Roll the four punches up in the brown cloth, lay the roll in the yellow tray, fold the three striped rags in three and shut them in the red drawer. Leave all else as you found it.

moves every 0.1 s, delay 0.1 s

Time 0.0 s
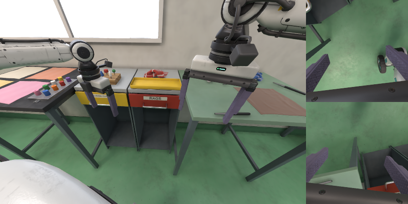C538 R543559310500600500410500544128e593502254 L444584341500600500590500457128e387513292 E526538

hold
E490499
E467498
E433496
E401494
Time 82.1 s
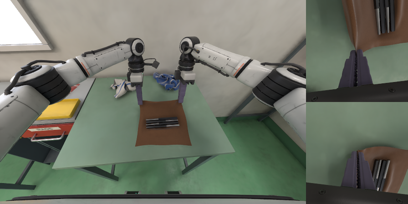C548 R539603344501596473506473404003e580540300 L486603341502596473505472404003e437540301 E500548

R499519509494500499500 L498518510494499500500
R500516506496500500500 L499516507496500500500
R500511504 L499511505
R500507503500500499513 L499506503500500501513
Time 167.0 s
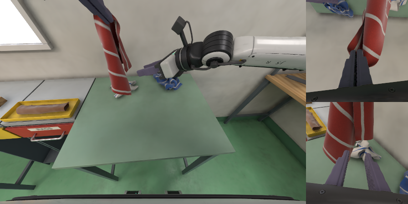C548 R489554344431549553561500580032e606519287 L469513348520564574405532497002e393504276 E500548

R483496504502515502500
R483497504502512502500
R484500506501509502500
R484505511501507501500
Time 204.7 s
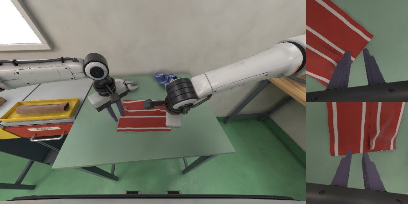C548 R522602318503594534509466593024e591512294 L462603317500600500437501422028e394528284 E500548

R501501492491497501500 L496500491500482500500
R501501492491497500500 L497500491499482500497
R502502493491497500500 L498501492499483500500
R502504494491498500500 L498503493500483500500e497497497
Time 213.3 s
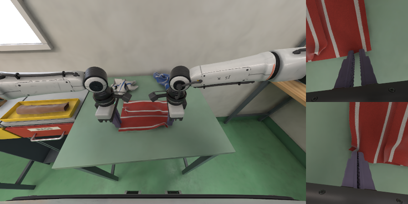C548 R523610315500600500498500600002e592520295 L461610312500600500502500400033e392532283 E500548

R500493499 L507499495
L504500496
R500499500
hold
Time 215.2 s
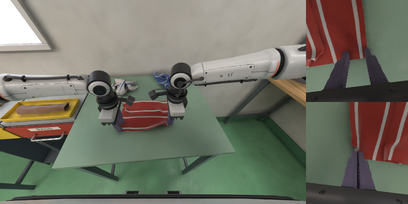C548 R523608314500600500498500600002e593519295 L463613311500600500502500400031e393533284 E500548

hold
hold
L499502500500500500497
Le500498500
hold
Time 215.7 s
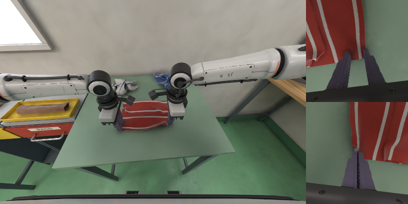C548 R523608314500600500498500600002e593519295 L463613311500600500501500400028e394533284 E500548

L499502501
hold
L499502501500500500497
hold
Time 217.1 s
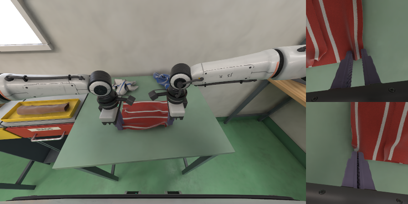C548 R523609314500600500498500600002e593520295 L463613312500600500502500400019e394533285 E500548

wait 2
L499502501500500500496
L499502502500500500490
L499502503500500500490
L499502503
L500502502500500500497
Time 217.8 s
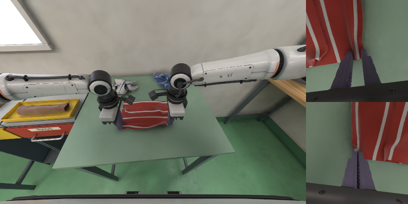C548 R523609314500600500498500600002e593520295 L463613313500600500502500400009e394533285 E500548

L500502502
L499502502499500500497
L499502503
hold
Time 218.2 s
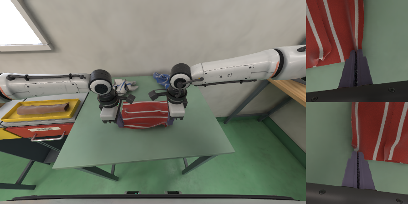C548 R523609314500600500498500600002e592520295 L463613314501600500502500400003e394533285 E500548

hold
hold
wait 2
R500495505 L499494502
R501489510 L499485505
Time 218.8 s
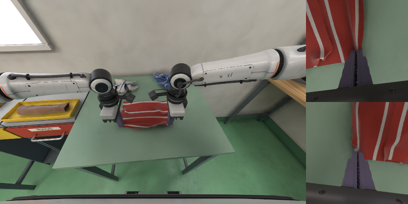C548 R523608315500600500498500600002e593519295 L463612314500600500502500400002e394533285 E500548

R501486513499500500500 L499480508
R500485514 L499479511498500500500
R499484516498500500500 L499481515496500501500
R500485518497500500500 L500482517496500500500
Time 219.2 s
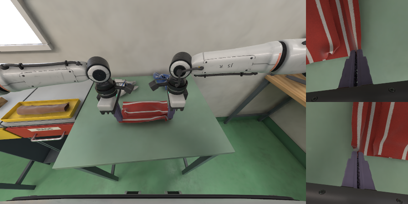C548 R524601322500600498498502600002e591518295 L462603319500600497502497400002e396529286 E500548

R500486520497500500500 L500484519495500500500
R499489522496500500500 L500487522494500500500e516493510
R499496525494500500500e482503506 L500495523493500500500
R500504525493500500500 L499503524492500500500
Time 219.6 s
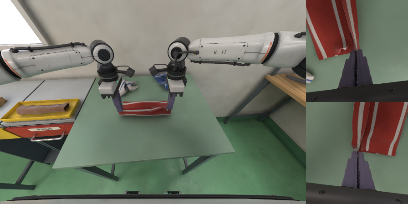C548 R523596331500600491498509600002e586518297 L462597328501599487502487401002e403527291 E500548

R500510523494500500500 L499510522492500500500
R500514520495500499500 L500513520493500500500
R500516518496500499500 L500515517493500501500
R500517517497500500500 L499516516493500501500
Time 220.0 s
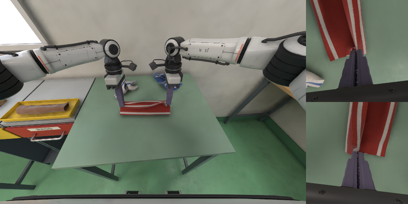C548 R523602340500598481498519598002e576524301 L462602337501597474502474403002e415531296 E500548

R500516516497500500500 L500516515494500500500
R500514514497500500500 L500513512495500500500
R500509508 L499507507497500501500
R500503503
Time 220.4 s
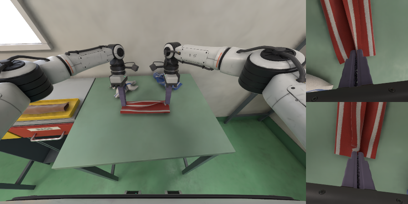C548 R523607346500597477498523597002e568530302 L462608342501594466502466406002e426536299 E500548

L500500500500500500500
hold
hold
hold
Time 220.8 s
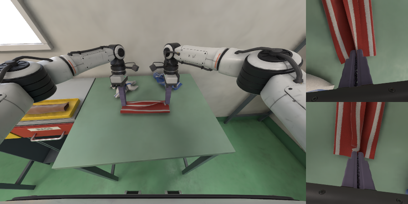C548 R523607346500597478498522597002e567530302 L462608342501594466502466406002e426536300 E500548

R500498502500500500510 L500499502500500500510
R500497505500500500518 L500497505500500500517
R500496508 L500496508
R500494509500500500526 L500495509500500500525
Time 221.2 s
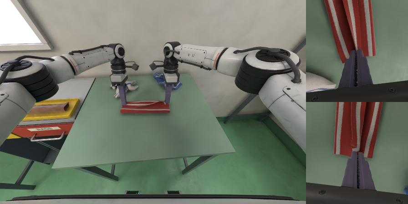C548 R523606348500597478498522597012e565530302 L462607344501594466502466406019e428536300 E500548

R499490508 L500491508
R500488506 L500488506
R500492503 L500492503
R500497501 L500497502
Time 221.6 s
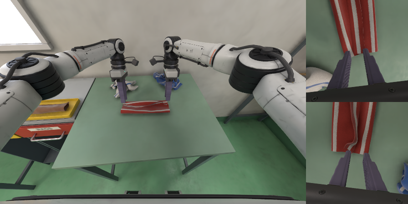C548 R523602351500597478498522597028e562529302 L462603347501594466502466406027e432534301 E500548

hold
hold
hold
L500500499501500500500
R498500497504500500500 L500499498505500500500
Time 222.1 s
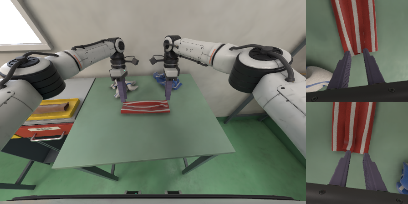C548 R523602351500597478498522597028e562529302 L462603347501594466502466406027e431534301 E500548

R497499493508500500500 L500498497510500500500e466489493
R497498491510501500500 L500497495512500500500
R496498491511501500500 L500498494513500500500
R495499492511500500500 L500499495514500500500
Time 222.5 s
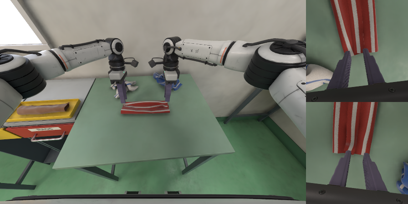C548 R522603348500600490499510599028e574524301 L462603345500598481502481402027e416531297 E500548

R495499492511500500500 L500499494514500500500
R495499492512500501500 L500499494514500500500
R495500492513499501500 L500499495514500500500
R495500493513500500500 L500500495514500500500e479493487
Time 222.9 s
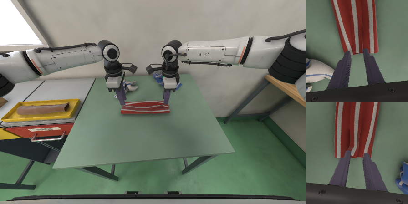C548 R520602345500600509498491600028e582518298 L462602343499600503502503400027e404528291 E500548

R495500494513500500497 L500500495515500500497
R495501495513500500500e504489496 L500501495515500500500
R495501495513500500495e502489497 L501501496515501500500
R495503495513500500500e500492498 L500503496515501500500
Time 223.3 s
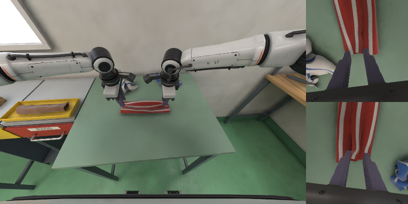C548 R517601342500596529498471596023e584513297 L462602341499596527502527404027e397526286 E500548

R496505496513500500500 L500504496515500500500
R495506497513500501500 L500505496514500500500
R496507498512500501500 L500507497512500500500
R497511501511500500500 L500511501511500500500
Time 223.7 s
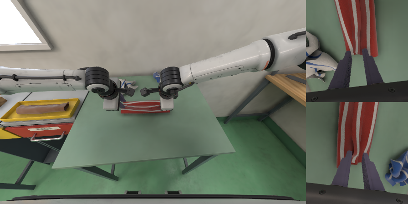C548 R515604340499588548499452588023e583513297 L462604339499588547501547412024e393528283 E500548

R497513503509500500500 L501514503510500500500
R498510505505500500500 L501510505506500500497
R499505506 L500505506
R500502506 L500502506
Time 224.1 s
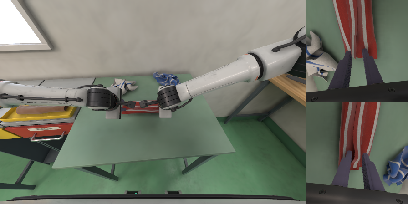C548 R514608342499582557499443582023e580516298 L462608341499582558502558418024e393532284 E500548

R500502505 L500502505
R500501503 L500501504
hold
hold
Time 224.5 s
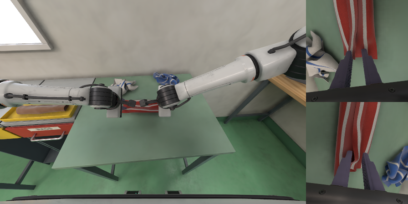C548 R514609344499582557499443582023e580516298 L462609343499582557501557418021e393533284 E500548

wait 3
R500501500500500500492 L499501501500500500492
R500501500500500500486 L499501501500500500490
R500501499 L500502501500500500490
R500501499500500500477 L500502502
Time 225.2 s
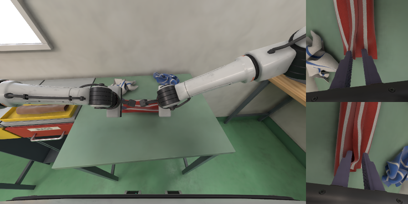C548 R514609344499582557499443582020e580517298 L462609343499582557501557418011e393533284 E500548

R500502499 L500501502500500500494
L500501502500500500494
hold
hold
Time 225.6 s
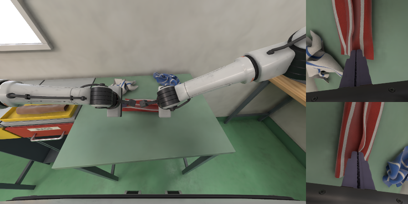C548 R514609343499582557499443582002e580517299 L462609344499582557501557418001e394533284 E500548

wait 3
R501497501495500500500 L500497501494500500500
R501494501489500500500 L500493502488500500500
R500492502485500500500 L500491503486500500500
R499491503485500500500 L500491503485500500495
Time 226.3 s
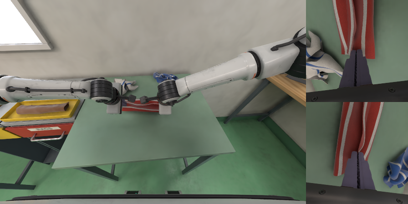C548 R514608344499588548498452588002e581515298 L462608344499588547502547412001e395529285 E500548

R500491503484500500500 L500492504484500500500e512488508
R500491503484500499500 L500491504484500500500
R500491503484500499500 L500492504484500500500
R499492503484500500500 L500491505484500500500
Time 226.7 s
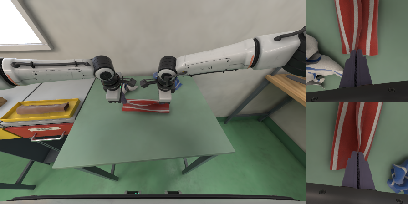C548 R514604345500597525498475597002e579516299 L462604346499597525501525403000e401526289 E500548

R500492503484500500500 L500491505484500500500
R500492504484500500500 L500492505485500500500
R500493504486500500500 L500494505486500500500
R500494503488500500500 L500494504487500500500
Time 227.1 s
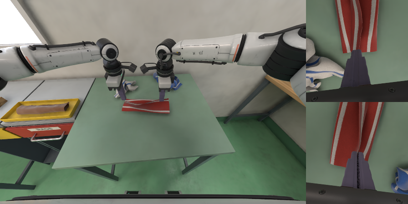C548 R514600347500600500498500600002e571520301 L462600348500600501501501400000e411526295 E500548

R500496502493500499500 L500496502492500500500
hold
R500500499500500500500
hold
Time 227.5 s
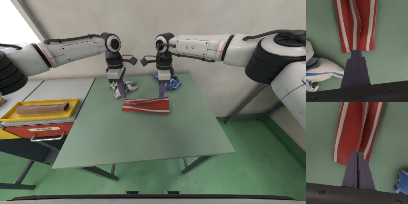C548 R514599347500600492498508600002e568522301 L462599349500600491501491400000e415527296 E500548

hold
hold
hold
L502500498506499500510
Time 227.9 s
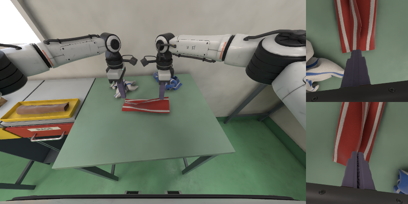C548 R514599347500600492498508600002e568522301 L462599349500600491501491400000e415527296 E500548

L504500496513499500509
L504500494515500500500e476491488
L505500494516500500508
L506500495517500500500
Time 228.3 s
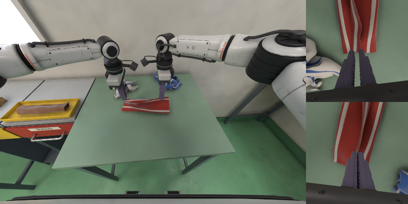C548 R514599347500600492498508600002e568522301 L464599347500599513502513401009e406524292 E500548

L506501494517500500504
L507501494517500500500
L507501493517501500503
L507502494517501500500
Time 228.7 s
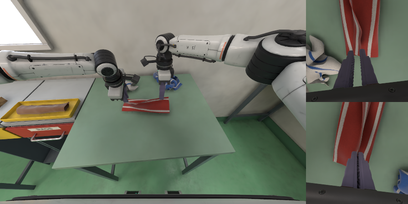C548 R514599347500600492498508600002e568522301 L467599344499592539501539408015e400523288 E500548

L507504494516500500500e499501499
L507505494516500500500e501504501
L508505495516500500500
L507507495515500500500
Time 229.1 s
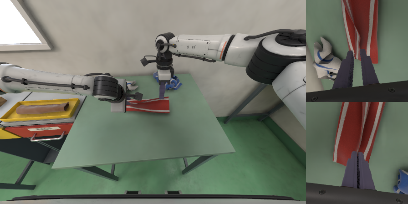C548 R514598347500600492498508600002e568522301 L470601342499579561501561421015e400526288 E500548

L506507497513500500503
L504507501508500500500
L501507506
L499508508
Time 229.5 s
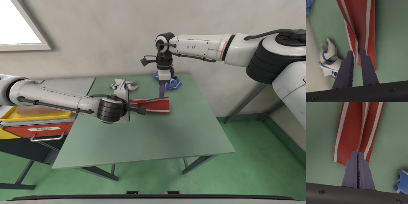C548 R514598347500600492498508600002e568522301 L472604342499571571501571429018e402531290 E500548

L500508508
L500508508
L500508506
L500505504
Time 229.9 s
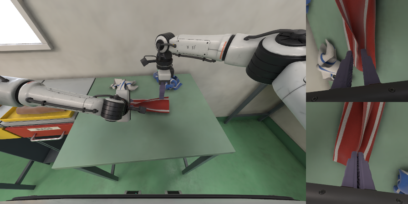C548 R514598347500600492498508600002e568522301 L472608345499571571501571429018e402533290 E500548

hold
hold
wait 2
L501498501
L504496501500500500504
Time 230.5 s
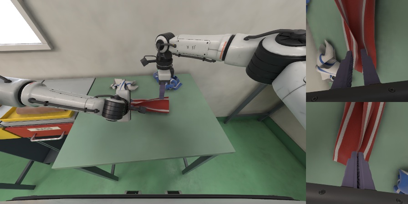C548 R514598347500600492498508600002e568522301 L472608346499571570501570429018e403533291 E500548

L513496501
L521497502e521497511
L526499502
L526499502
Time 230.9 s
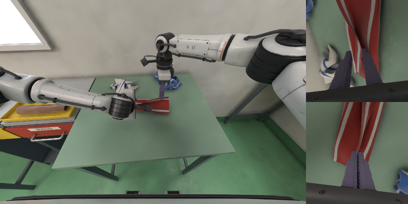C548 R514598347500600492498508600002e568522301 L480606347499571571501571429022e410532295 E500548

L516500500
L505500500
L500500500
hold
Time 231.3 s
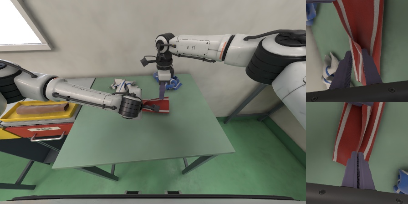C548 R514599347500600492498508600002e568522301 L484607347499571570501570429022e414533296 E500548

hold
L500495496
L501491493
R500500500 L506491492
L511493493
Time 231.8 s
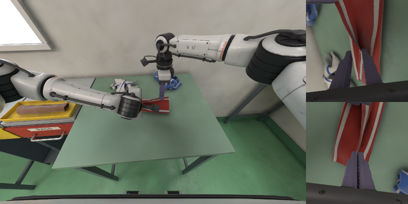C548 R514598347500600492498508600002e568522301 L485604345499571571501571429022e415532296 E500548

L514496495
L513499498
L507500499
hold
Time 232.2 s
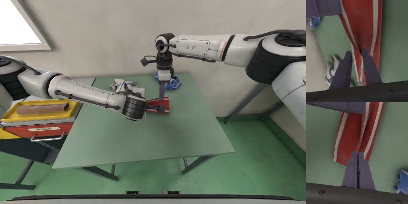C548 R514599347500600492498508600002e568522301 L490603343499571570501570429022e419532298 E500548

L500500500
hold
L500501501
L500506505
L500511510498500500497
